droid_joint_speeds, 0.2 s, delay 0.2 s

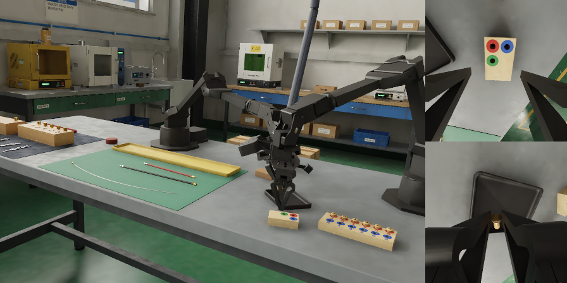R joints 70 52 45 -6 61 96, 298 131 857, 22 31 -92, 36 86 37, 13. L joints 34 28 82 1 69 -36, 455 199 877, 0 -2 -100, 94 35 -1, 66. Camera 1227 511 1201, -81 -54 -23, -57 82 6

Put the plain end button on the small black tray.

[-0.01, 0.04, 0.01, 0.00, -0.07, 0.00, 0.95, 0.00, -0.10, 0.07, 0.00, 0.03, 0.00, 0.00]
